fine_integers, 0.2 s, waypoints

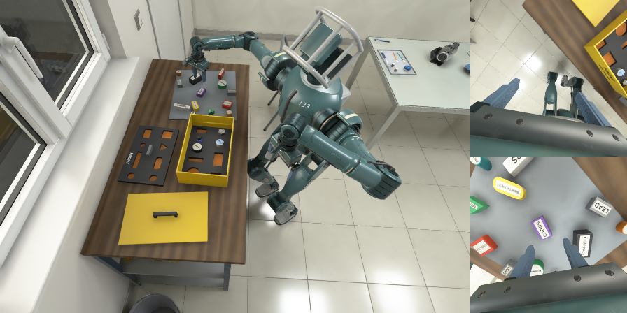R 299 -583 112, -1 0 -100, 42 -91 -1, 56. L 348 231 323, 0 0 -100, 0 -100 0, 110. Base. Camera 772 586 1107, -31 -48 -82, -87 49 4
29942,-58284,11236,-30612,-6801,63,5555,34827,23062,32295,31406,8,19,11000,0,0,0

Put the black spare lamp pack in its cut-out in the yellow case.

29462,-63313,10322,-30730,-6661,89,5555,34838,23077,32220,31410,10,10,11000,-23,-17,-4
